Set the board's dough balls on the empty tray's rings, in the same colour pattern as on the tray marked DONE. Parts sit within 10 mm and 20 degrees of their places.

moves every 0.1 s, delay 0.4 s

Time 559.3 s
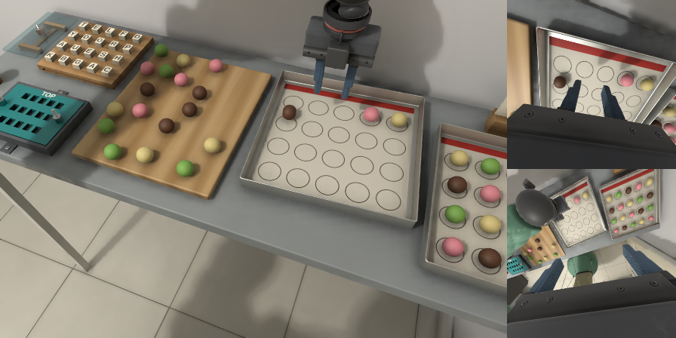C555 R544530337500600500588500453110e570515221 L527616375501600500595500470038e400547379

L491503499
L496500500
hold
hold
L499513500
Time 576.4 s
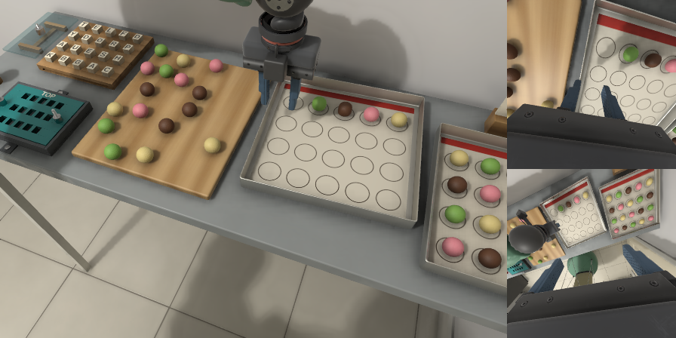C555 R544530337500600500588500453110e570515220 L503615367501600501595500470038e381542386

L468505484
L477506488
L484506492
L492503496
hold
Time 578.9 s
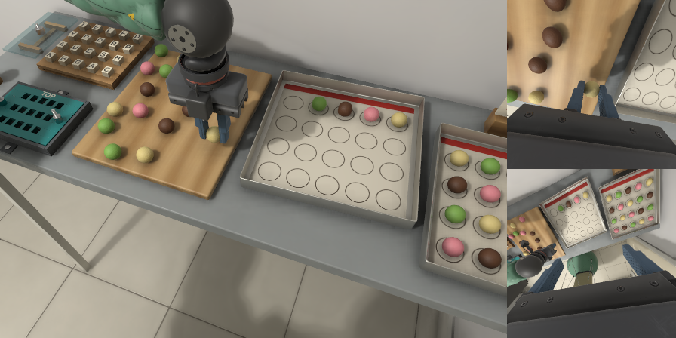C555 R544530337500600500588500453110e570515220 L479619355500600500595500470025e359541390

L537499529
L537501529
L532505526
L526509521
L518510514
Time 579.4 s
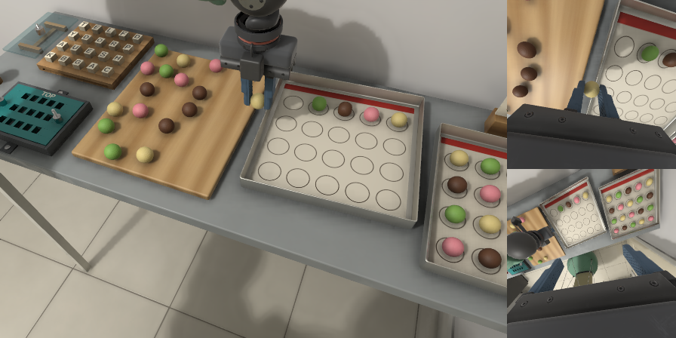C555 R544530337500600500588500453110e570516220 L498616371499600499595500470025e372541388

L511508509
L505504504
Le507505498
hold
hold
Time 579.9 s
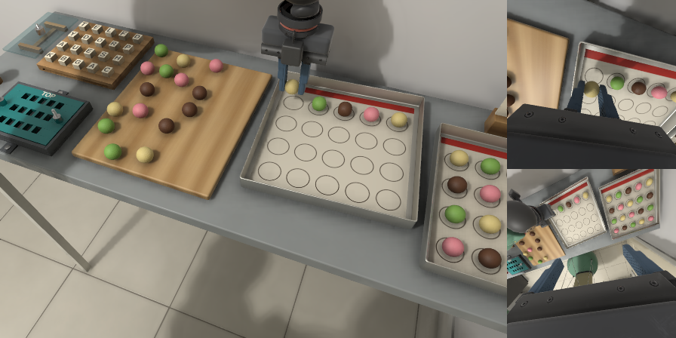C555 R544530337500600500588500453110e570516220 L512620382499600499595500470025e386548385

hold
hold
L498511500
L498521500
L499518500
L499507499500500500512
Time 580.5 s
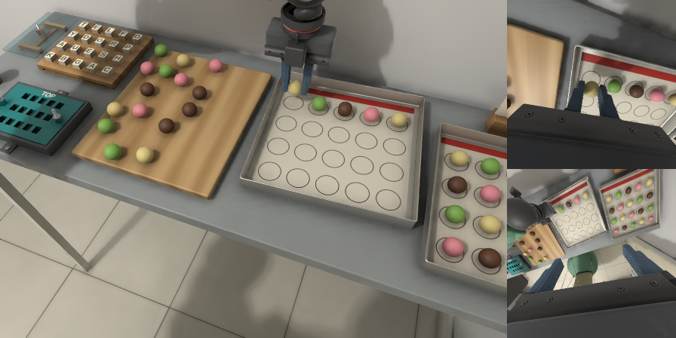C555 R544530337500600500588500453110e570515220 L514621383500600500595500470025e388548385

hold
hold
hold
L499497500
L499491500
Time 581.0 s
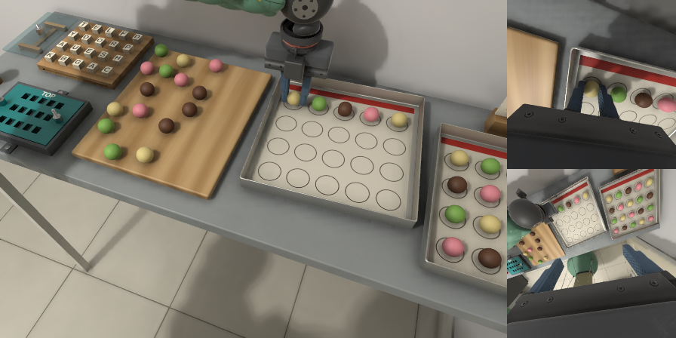C555 R544530337500600500588500453110e570515220 L514628383500600500595500470025e389552385

L498483500
L491475500
L481471501e488487502
L468476503
L458486503
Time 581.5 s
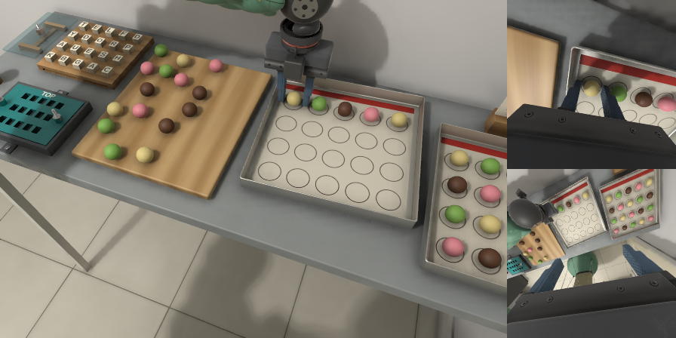C555 R544530337500600500588500453110e570515220 L514627383500600500595500470037e388551385

L452494504
L451498503
L450499503500500500500e459502509
L453500503e460502507
L457502503e465503505
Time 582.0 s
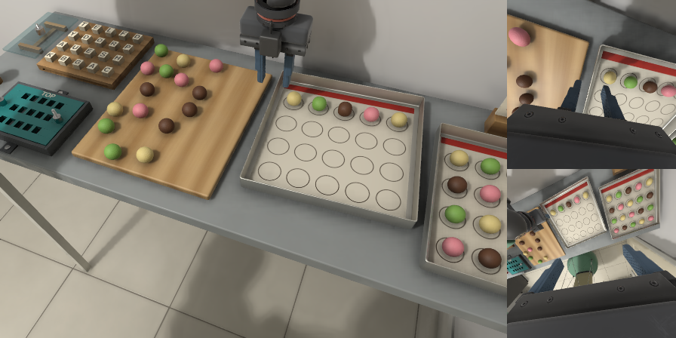C555 R544530337500600500588500453110e570515220 L501616384500600500595500470037e375544388

L466505502e474507504
L475506502e483507503
L482506501
L490503500
L496500500
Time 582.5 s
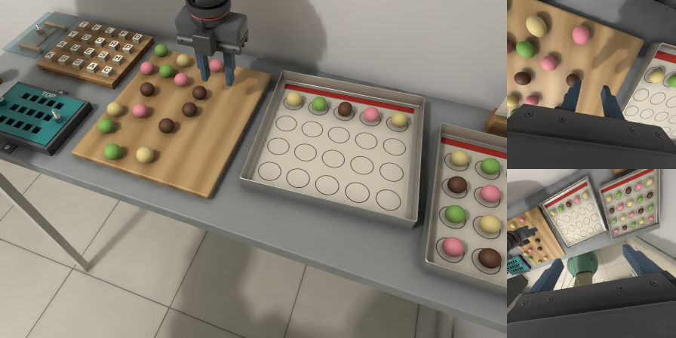C555 R544530337500600500588500453110e570516220 L476616385501600501595500470037e350543392

hold
hold
L499508499
L499517499
L499516499
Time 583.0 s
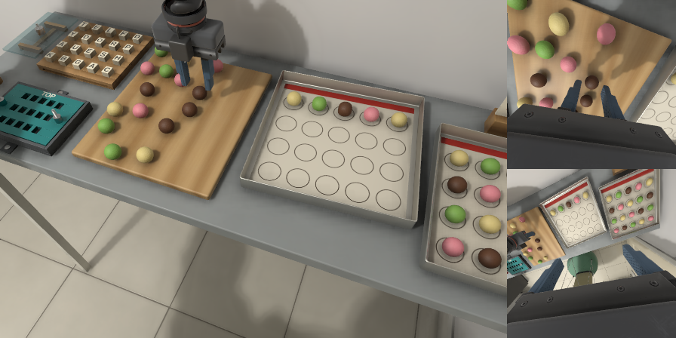C555 R544530337500600500588500453110e570516220 L468619386500600500595500470037e343544392

L499509500
L499504499
L499500499
hold
L499498500500500500488
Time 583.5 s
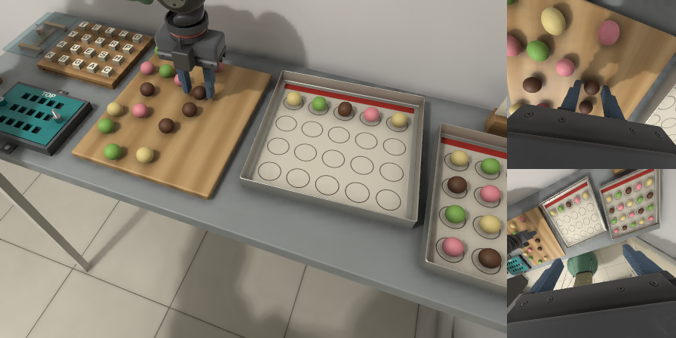C555 R544530337500600500588500453110e570516220 L468625386500600500595500470037e343547393

hold
hold
hold
L499497499
L499490499
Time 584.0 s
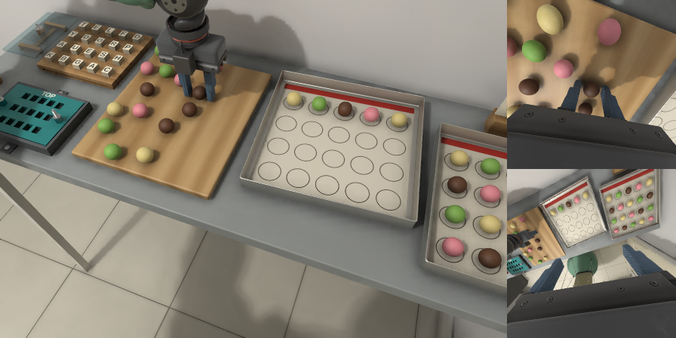C555 R544530337500600500588500453110e570515220 L468626386500600500595500470037e343548393

L501483499
L510478496
L521476491e526490496
L533483487
L542490483
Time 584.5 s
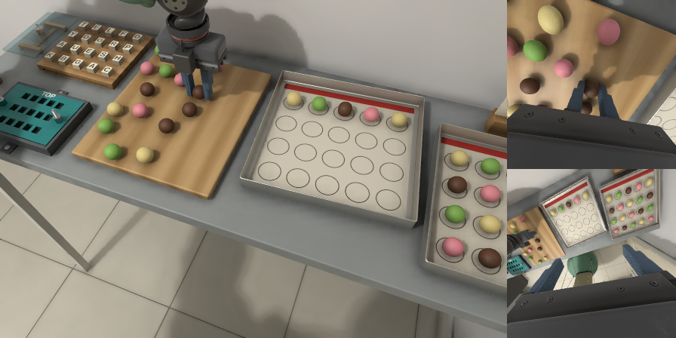C555 R544530337500600500588500453110e570516220 L468624386500600500595500470025e343547393

L546497481
L546499482e552505491
L545498482e551505489
L546497481e552507487
L546498481e552509485
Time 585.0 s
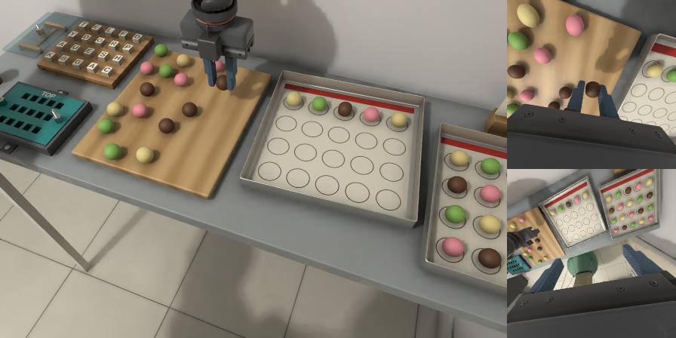C555 R544530337500600500588500453110e570516220 L483615381500600500595500470025e358542391

L545498482e550508483
L546499481e551508480
L546499481
L546499481
L545498482
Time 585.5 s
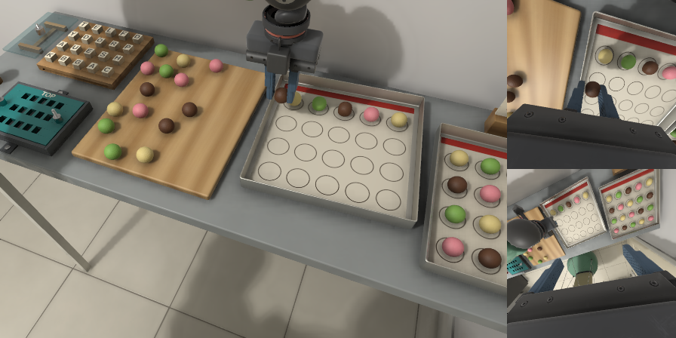C555 R544530337500600500588500453110e570515220 L509615371499600500595501470025e384543385

L545499482
L545501482
L538505485
L531508487
L520508492
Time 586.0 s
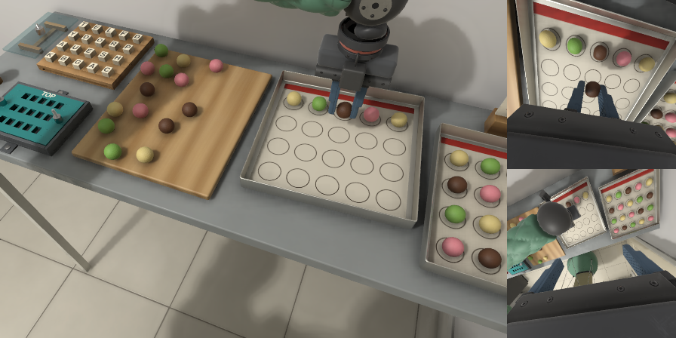C555 R544530337500600500588500453110e570515220 L533616363499600500595501470025e410546374

L513508494
L505504498
hold
hold
hold
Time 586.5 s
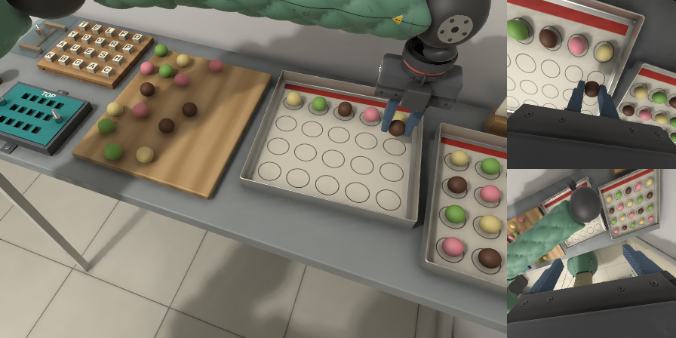C555 R544530337500600500588500453110e570515221 L556619355499600500595501470025e429552361

L499511499
L499521499
L499518500
L498508500500500500512e508509494
hold
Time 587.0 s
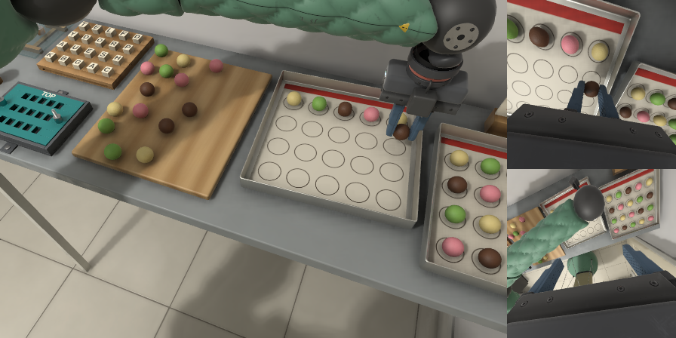C555 R544530337500600500588500453110e570515221 L557621354500600500595500470025e431553360

hold
hold
L499497500
L499490500
L497481500
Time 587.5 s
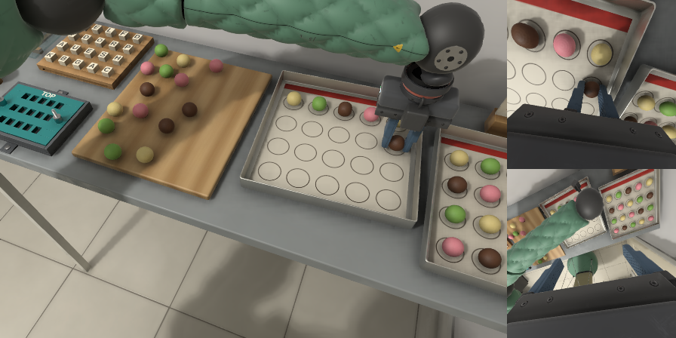C555 R544530337500600500588500453110e570515221 L557629354500600500595500470026e431556360

L488473500
L477470499
L462477499
L451488499
L446495500
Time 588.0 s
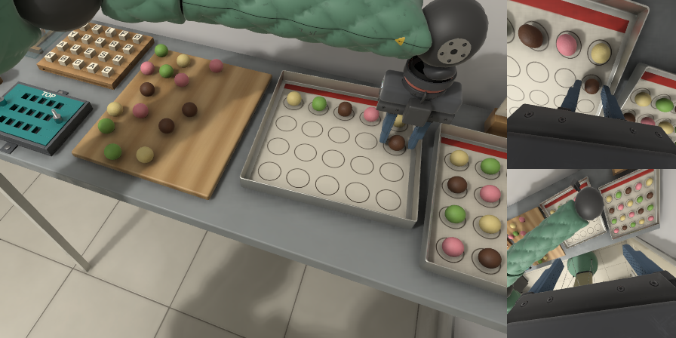C555 R544530337500600500588500453110e570515221 L557625354500600500595500470037e431554360

L444497499
L445498499e459495523
L446499498e460496520
L444499499e459498519
L444500499e458500518
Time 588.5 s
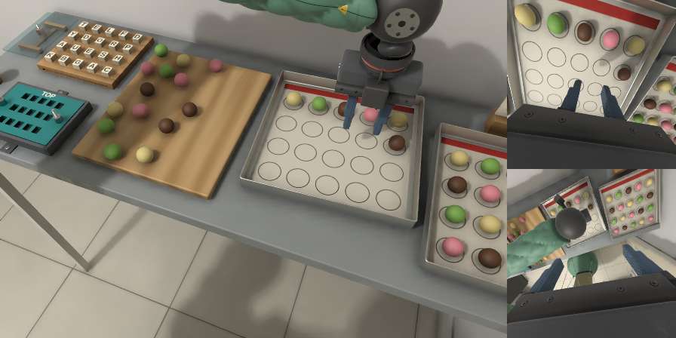C555 R544530337500600500588500453110e570515221 L536615354500600500595500470037e411545373

L444499499e458500516
L445499499e458501514
L444499499e455501513
L444499499e455501511
L445499499e456502509
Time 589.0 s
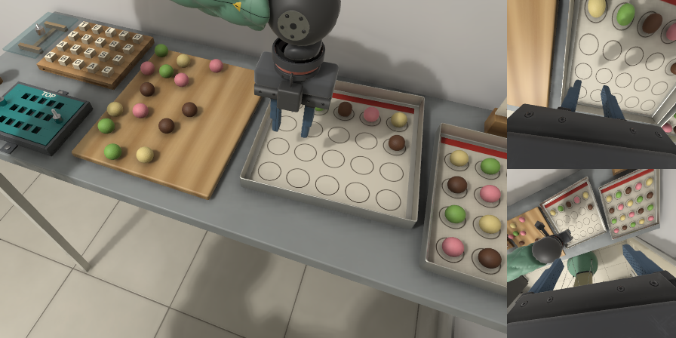C555 R544530337500600500588500453110e570515220 L506615352500600501595500470037e385540384

L444499499e453503508
L445499499e453504506
L444500499e452504504
L445500499e452504502
L446500499e452505500
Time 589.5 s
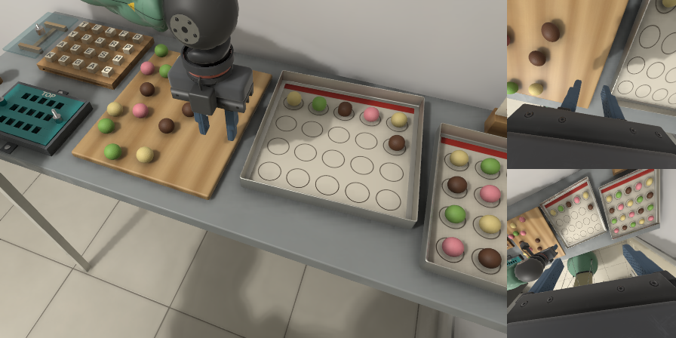C555 R544530337500600500588500453110e570516220 L477615351500600500595500470037e358537390

L452502499
L461505499
L472507499
L481506500
L490503500500500500500
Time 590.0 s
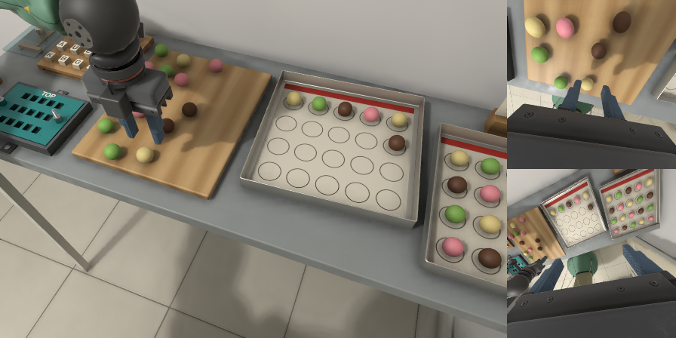C555 R544530337500600500588500453110e570516220 L447616350500600500595500470037e329538390

hold
hold
hold
L498509500
L498518500e505510503
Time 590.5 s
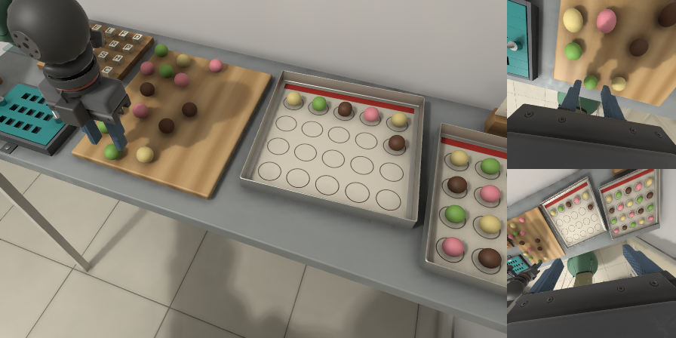C555 R544530337500600500588500453110e570516220 L433619350500600500595500470037e316541389

L499516500
L500509499
L499504499
hold
hold
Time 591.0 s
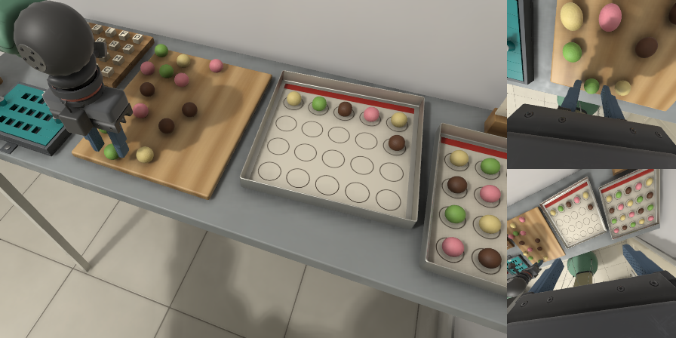C555 R544530337500600500588500453110e570516220 L433624350500600500595500470037e316543389

L499499499500500500488
hold
hold
hold
L499494500
L499485500
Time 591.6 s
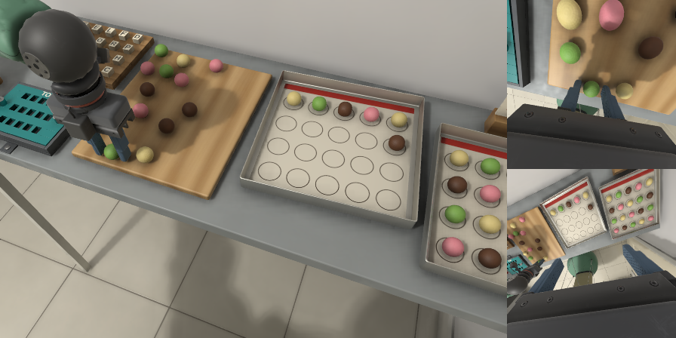C555 R544530337500600500588500453110e570516220 L433626350500600500595500470034e317544390

L506479500
L518476500
L532480501e534489502
L544489503e546493503
L551496502e553499503
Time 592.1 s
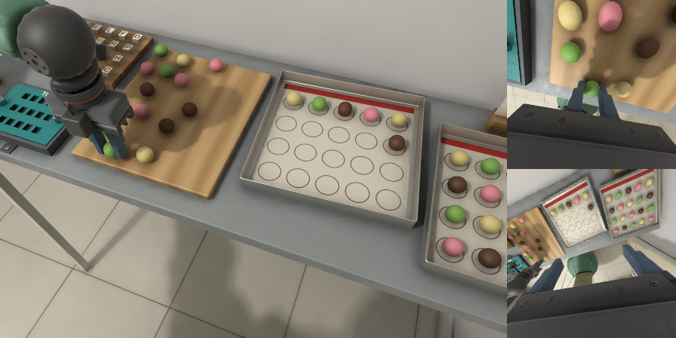C555 R544530337500600500588500453110e570516220 L433623350500600500595500470025e316543390

L554498502e556501501
L552498502
L552498502
L552498502
L552499502e551507494
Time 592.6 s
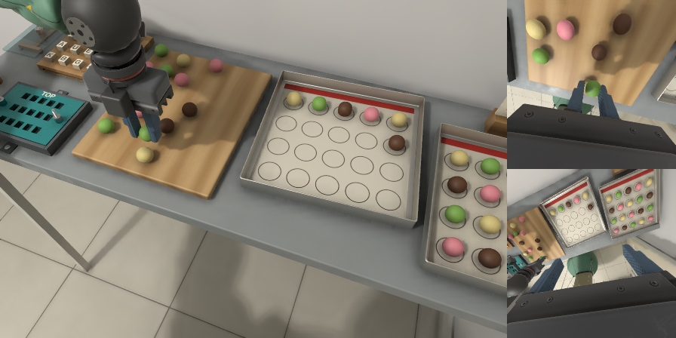C555 R544530337500600500588500453110e570516220 L453616351500600500595500470025e336538391

L551499502e551506491
L552498503e551506489
L552498503
L553498502
L552499502
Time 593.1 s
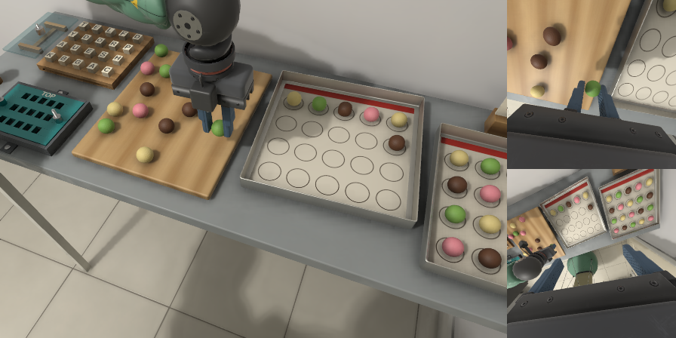C555 R544530337500600500588500453110e570516220 L482616353499600500595501470025e363539389

L552499503
L552499503
L551500503e550513476
L548503502e548514475
L540506502
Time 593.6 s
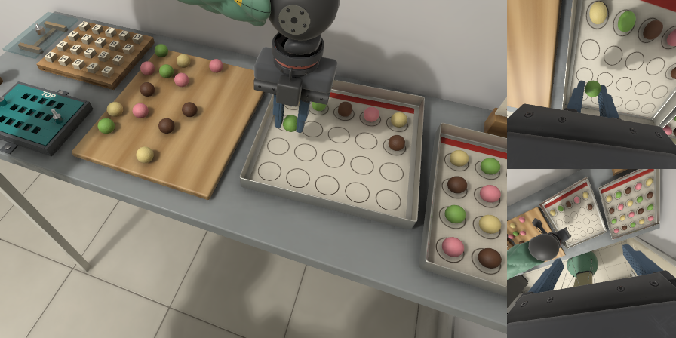C555 R544530337500600500588500453110e570515220 L512615355499600500595501470025e390541383

L529509502
L519510502
L510507501
L503502501
hold
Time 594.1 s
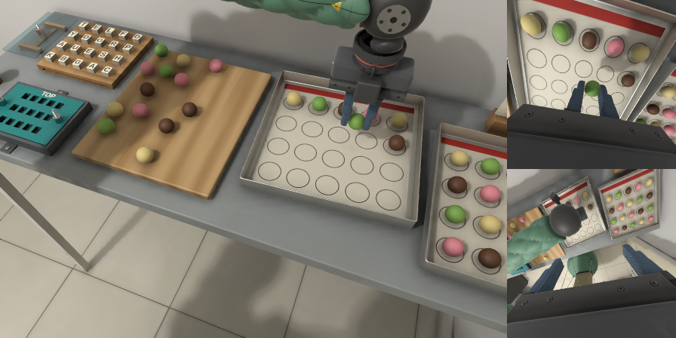C555 R544530337500600500588500453110e570515220 L539617357499600500595501470025e414547371

hold
hold
hold
L499510500
L498521500
